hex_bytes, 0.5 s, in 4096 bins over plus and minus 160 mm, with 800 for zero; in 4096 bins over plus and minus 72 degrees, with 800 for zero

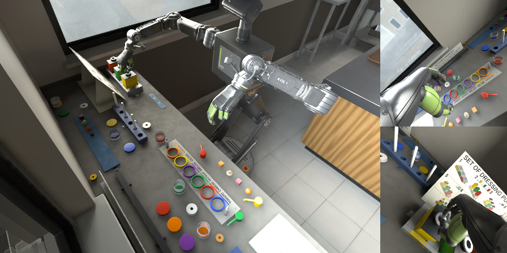R -390 826 1239, 0 100 1, -69 1 -73, 2, tips 18 34 106, 18 57 108, 7 45 62, -10 43 56, -22 41 51. L 119 614 629, 1 100 0, 83 -1 55, 58, tips 15 -11 124, 24 -83 125, 7 -83 125, -10 -40 66, -22 -39 60. Base. Camera 962, 0 73 68, 100 -1 0

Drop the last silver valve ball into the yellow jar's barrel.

80180080C800800800D497FA75A8207F08A980A8007F385B8047E18258037E581C80080080080080080065F800800800800800800800800800800800800800800800800800800
